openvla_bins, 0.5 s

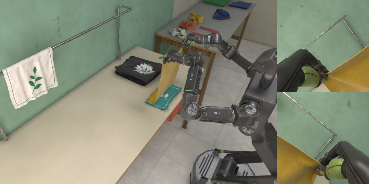R 318 -326 1630, -56 43 71, -69 -71 -12, 0, tips 17 41 125, 22 51 126, 8 50 126, -13 47 122, -28 49 110. L 179 -197 1461, -50 35 79, 60 80 2, 0, tips 14 -43 124, 21 -51 126, 5 -49 126, -12 -47 121, -28 -88 110. Base. Camera 1968, 3 -77 -63

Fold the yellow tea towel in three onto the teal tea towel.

154 164 135 116 143 109 0 128 128 128 128 128 128 128 128 128 128 128 128 128 128 128 154 165 136 111 141 111 0 128 128 128 128 128 128 128 128 128 128 128 128 128 128 128 128 128 128
